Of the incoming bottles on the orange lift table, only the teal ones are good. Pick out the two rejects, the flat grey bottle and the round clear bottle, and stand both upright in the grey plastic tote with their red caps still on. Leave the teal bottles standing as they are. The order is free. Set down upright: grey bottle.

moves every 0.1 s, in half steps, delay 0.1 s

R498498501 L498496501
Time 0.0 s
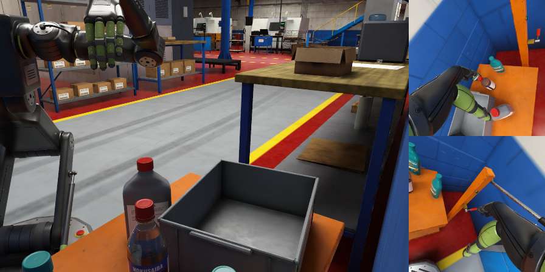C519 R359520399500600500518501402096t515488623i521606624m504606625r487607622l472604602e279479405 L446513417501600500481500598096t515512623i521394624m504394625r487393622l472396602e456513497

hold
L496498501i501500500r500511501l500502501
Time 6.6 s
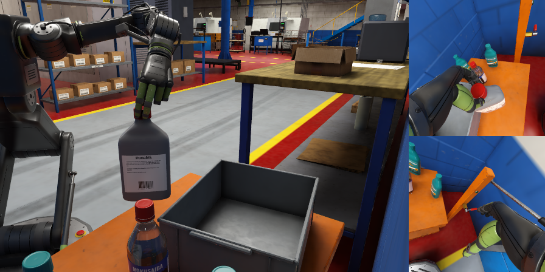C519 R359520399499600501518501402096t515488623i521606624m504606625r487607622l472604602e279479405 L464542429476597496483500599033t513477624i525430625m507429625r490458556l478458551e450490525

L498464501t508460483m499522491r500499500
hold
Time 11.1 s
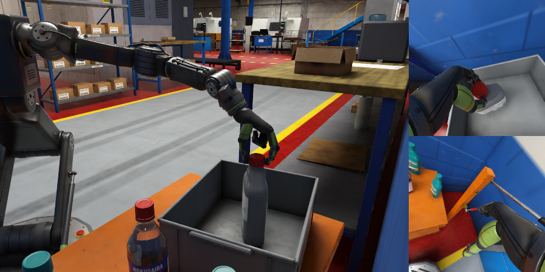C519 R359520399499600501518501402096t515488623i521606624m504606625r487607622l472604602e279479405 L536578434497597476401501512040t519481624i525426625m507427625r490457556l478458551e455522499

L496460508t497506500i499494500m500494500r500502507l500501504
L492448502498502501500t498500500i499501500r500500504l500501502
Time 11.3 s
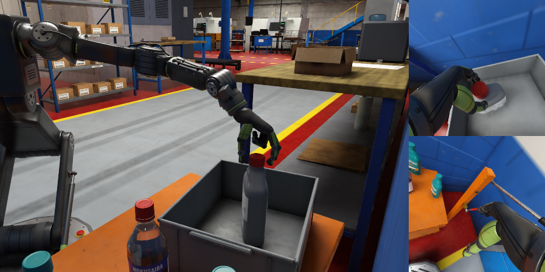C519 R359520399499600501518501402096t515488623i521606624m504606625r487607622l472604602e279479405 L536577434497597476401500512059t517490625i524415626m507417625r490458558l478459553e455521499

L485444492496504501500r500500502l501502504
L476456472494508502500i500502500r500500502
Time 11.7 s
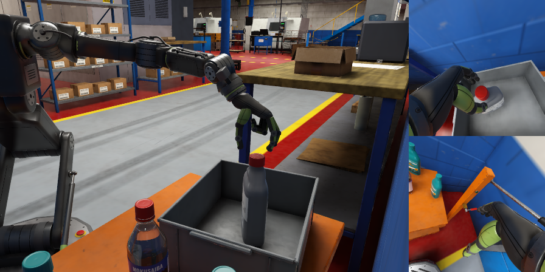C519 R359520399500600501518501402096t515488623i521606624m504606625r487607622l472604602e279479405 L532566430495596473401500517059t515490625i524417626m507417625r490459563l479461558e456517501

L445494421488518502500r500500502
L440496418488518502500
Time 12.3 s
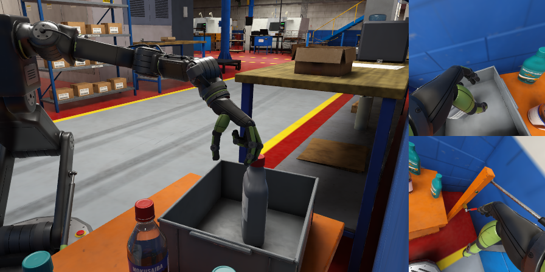C519 R359520399499600501518501402096t515488623i521606624m504606625r487607622l472604602e279479405 L515565406486593465407500536058t515490625i524417626m507417625r490460566l478461559e455523495

L422490435487520506500
L417490439487520506500
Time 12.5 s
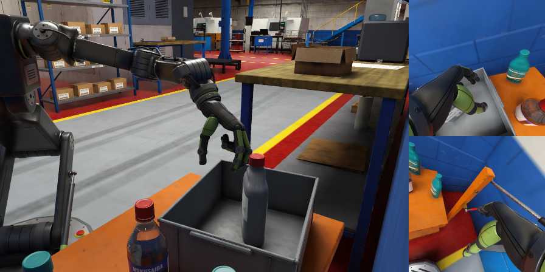C519 R359520399499600501518501402096t515488623i521606624m504606625r487607622l472604602e279479405 L508565399482591462409500543058t515490625i524417626m507417625r490460566l478461559e454525493

L416490443489520506500
L419488451492518507500
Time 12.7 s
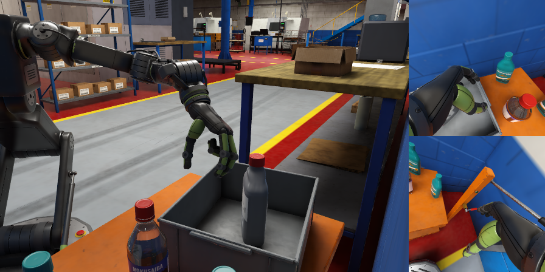C519 R359520399499600501518501402096t515488623i521606624m504606625r487607622l472604602e279479405 L499564391477589460413500549058t515490625i524417626m507417625r490460566l478461559e454527491

L427488456492516507500
L443490468493514504500
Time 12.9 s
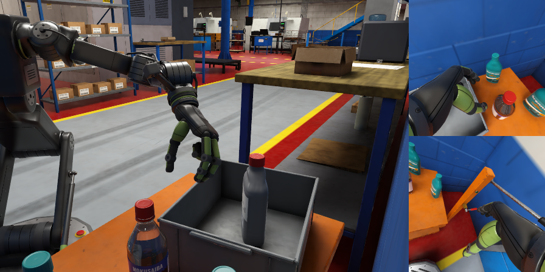C519 R359520399499600501518501402096t515488623i521606624m504606625r487607622l472604602e279479405 L490563386472587459417499555058t515490625i524417626m507417625r490460566l478461559e453529489

L462492479495510504500
L478494490
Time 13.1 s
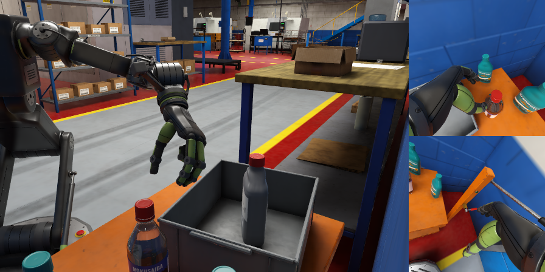C519 R359520399499600501518501402096t515488623i521606624m504606625r487607622l472604602e279479405 L484563381469585458420499560058t515490625i524417626m507417625r490460566l478461559e452530488

L488496495
hold
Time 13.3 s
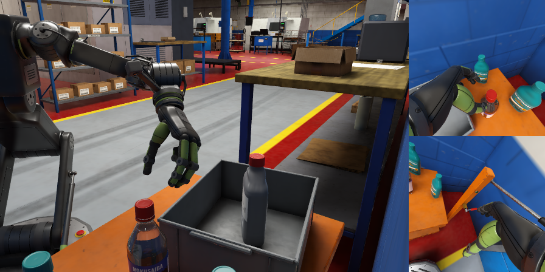C519 R359520399499600501518501402096t515488623i521606624m504606625r487607622l472604602e279479405 L481562380467585458421499561058t515490625i524417626m507417625r490460566l478461559e452531487

hold
hold
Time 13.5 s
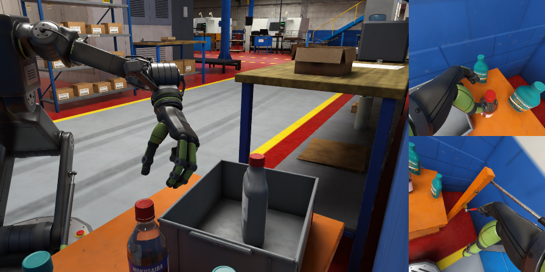C519 R359520399499600501518501402096t515488623i521606624m504606625r487607622l472604602e279479405 L481562380467584458421499561058t515490625i524417626m507417625r490460566l478461559e452531487

hold
L486516494
L474536485499502498500
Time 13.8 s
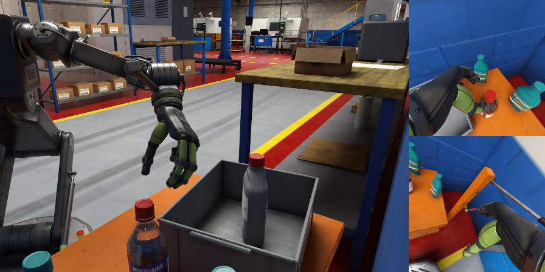C519 R359520399499600501518501402096t515488623i521606624m504606625r487607622l472604602e279479405 L481562380467584458421499561058t515490625i524417626m507417625r490460566l478461559e452531487

L469550476
L473550475t500494500i500506500m499506500
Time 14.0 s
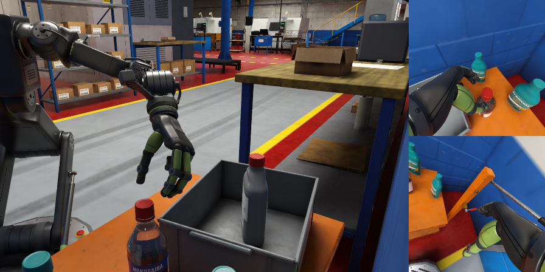C519 R359520399499600501518501402096t515488623i521606624m504606625r487607622l472604602e279479405 L477569377467585458421500562058t515490625i524417626m507417625r490460566l478461559e450534485

L477542480t500488500i500512500m499512500
L486526488497500499500i500512500m500512500
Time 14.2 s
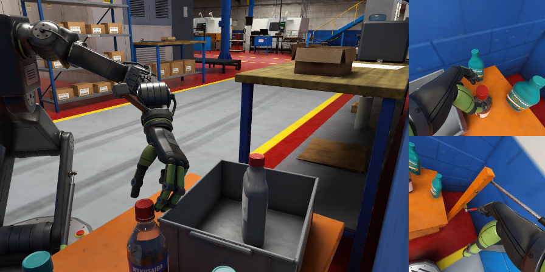C519 R359520399499600501518501402096t515488623i521606624m504606625r487607622l472604602e279479405 L475573374467585458421500562052t515487625i524420626m506420625r490460566l478461559e449536484

L492510496t500489500i500513500m500512500
Lt500490500i500506500m500505500
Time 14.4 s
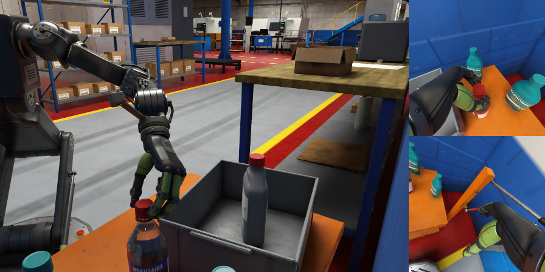C519 R359520399499600501518501402096t515488623i521606624m504606625r487607622l472604602e279479405 L474576373467584458421500562036t515479625i524429626m506428625r490460566l478461559e448538482

Lt500497500i500506500m500499500
L496498501t501487496i499508497m500507497r500500499l501500499
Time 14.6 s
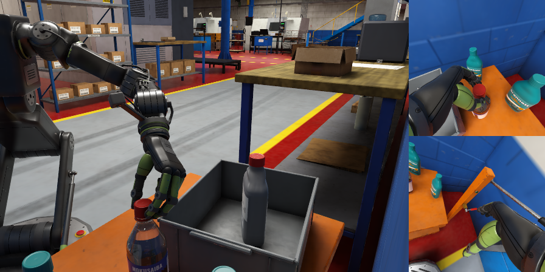C519 R359520399499600501518501402096t515488623i521606624m504606625r487607622l472604602e279479405 L474576373467584457421501562031t515477625i524431626m506431626r490460566l478461559e448538482

Lt502472490i498516495m499515494r500500497l501499498
Lt504461482i497522491m499521491l501499497
Lt504461483i497521492m499519492r500500497
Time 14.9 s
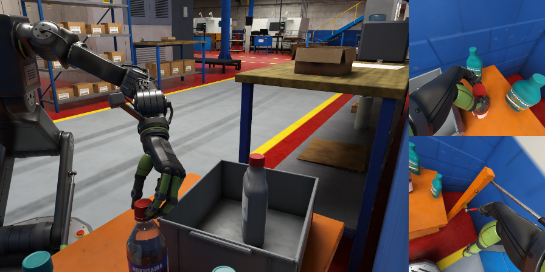C519 R359520399499600501518501402096t515488623i521606624m504606625r487607622l472604602e279479405 L474576373467584458421501562029t515476624i524433625m506432625r490460565l479461558e448538482

Lt504461483i496522492m500521492r500500497l501500498
Ll500500498
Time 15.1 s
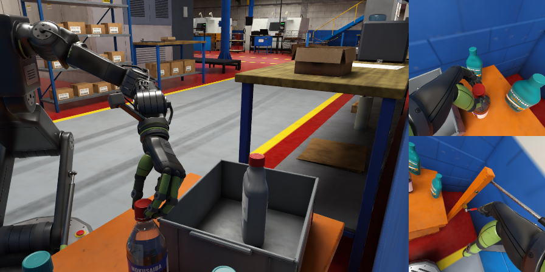C519 R359520399499600501518501402096t515488623i521606624m504606625r487607622l472604602e279479405 L474576373467584458421501562027t515474624i525433625m506432625r490460563l479460556e448538482

Lr500500497l500500498
hold
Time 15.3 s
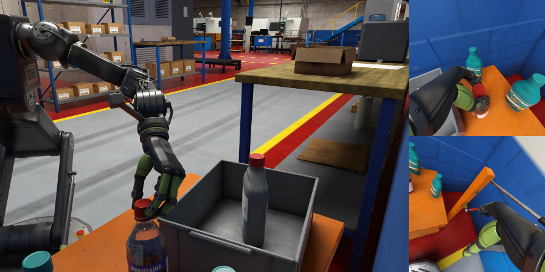C519 R359520399499600501518501402096t515488623i521606624m504606625r487607622l472604602e279479405 L474576373467584458421501562027t515475624i524433625m507432625r490460561l479460555e448538482

Lt505461483r500499497l500499498
hold
L501496502
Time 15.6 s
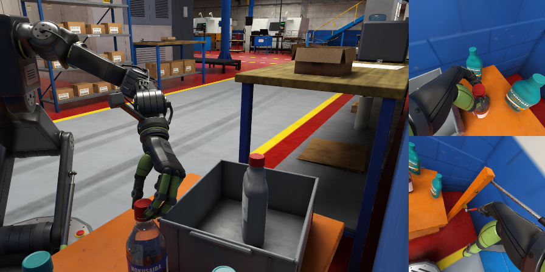C519 R359520399499600501518501402096t515488623i521606624m504606625r487607622l472604602e279479405 L474576373467584458421501562027t515475624i524433625m508432625r490459558l478460553e448538482

Lr500499498l500499498
L499498503
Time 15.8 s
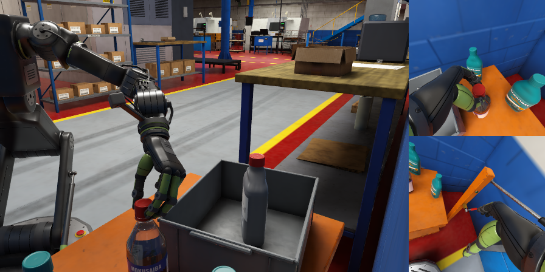C519 R359520399499600501518501402096t515488623i521606624m504606625r487607622l472604602e279479405 L474576373467584458421501562027t515475624i524433625m508432625r490459557l478459552e448538482

hold
Lt506461483m498521491r500498499
L499486503
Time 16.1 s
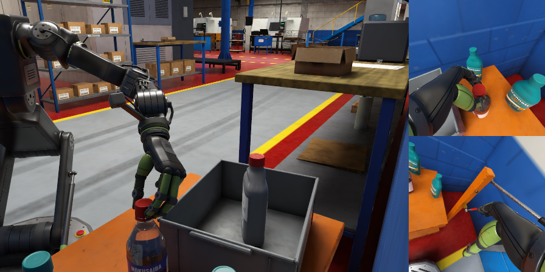C519 R359520399499600501518501402096t515488623i521606624m504606625r487607622l472604602e279479405 L474576373467584458421501562027t515475624i524433625m508432625r490458556l478458551e448538482

L499468503
L500436500
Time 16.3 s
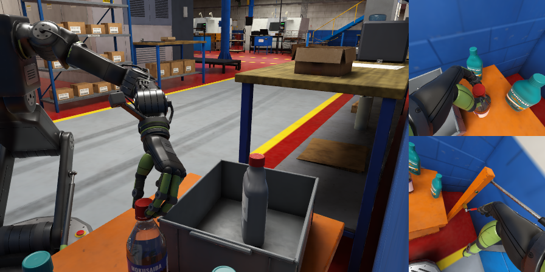C519 R359520399499600501518501402096t515488623i521606624m504606625r487607622l472604602e279479405 L474576374467585458421500562027t515475624i524433625m508432625r490457556l478458551e448538482

L500404500
L506384504
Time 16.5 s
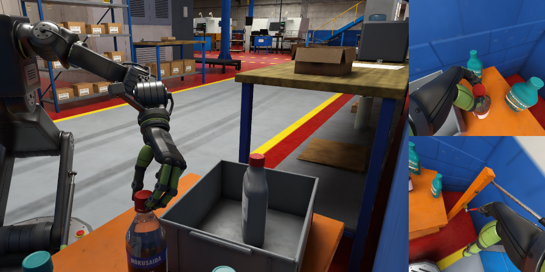C519 R359520399499600501518501402096t515488623i521606624m504606625r487607622l472604602e279479405 L475569373467585458421500562027t515475624i524433625m508432625r490457556l478458551e449536483

L508380506500500500500
L513384506500502500500
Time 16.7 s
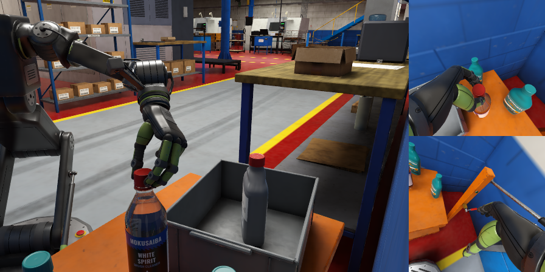C519 R359520399499600501518501402096t515488623i521606624m504606625r487607622l472604602e279479405 L475557374467584458421500562027t515475624i524433625m508432625r490457556l478458551e450533482

L514394506
L513412506500502500500
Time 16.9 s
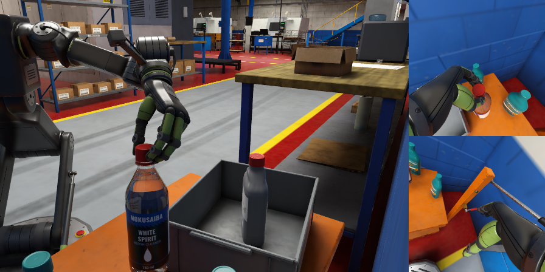C519 R359520399499600501518501402096t515488623i521606624m504606625r487607622l472604602e279479405 L477546374467585458422500562027t515475624i524433625m508432625r490457556l478458551e451529480

L508434506
L504456505
